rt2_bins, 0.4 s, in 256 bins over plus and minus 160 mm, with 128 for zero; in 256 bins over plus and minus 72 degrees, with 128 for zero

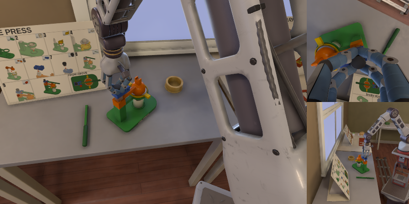R 618 -341 1065, 0 1 -100, 59 81 1, 0, tips 19 -6 145, 18 8 145, -18 11 146, -18 -10 145. Base. Camera 351 78 1565, 18 -62 -76, -93 -35 6

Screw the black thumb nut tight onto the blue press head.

0 128 128 128 128 128 43 255 129 129 128 128 127 129 128 128 128 128 128 128 128 128 128
